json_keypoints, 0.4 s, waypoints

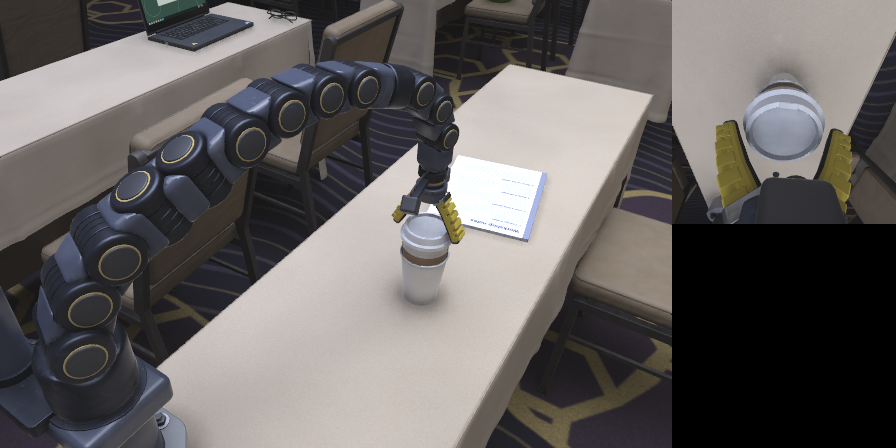R 525 -158 914, 1 0 -100, 0 -100 0, 74. Camera -185 -460 1483, 66 45 -60, 56 -83 0
{"arm": {"points": [523.8, -157.3, 1034.3, 524.9, -110.6, 914.1, 525.3, -205.0, 914.5]}}

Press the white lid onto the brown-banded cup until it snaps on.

{"arm": {"points": [523.2, -158.4, 1054.1, 524.3, -112.2, 933.9, 524.6, -205.4, 934.2]}}
